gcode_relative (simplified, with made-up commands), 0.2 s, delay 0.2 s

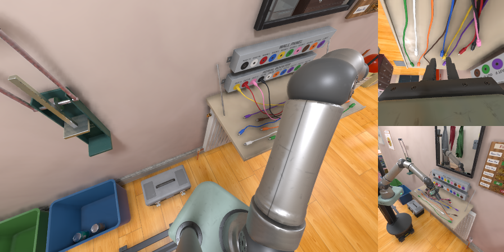R 750 -36 982, 56 -12 -82, 21 98 0, 21. Camera -12 191 1476, 42 31 -85, 59 -81 0

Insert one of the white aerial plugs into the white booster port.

G91 G1 X14.3 Y-31.2 Z-9.5 A-0.3 B-0.2 C-6.0 S21.4
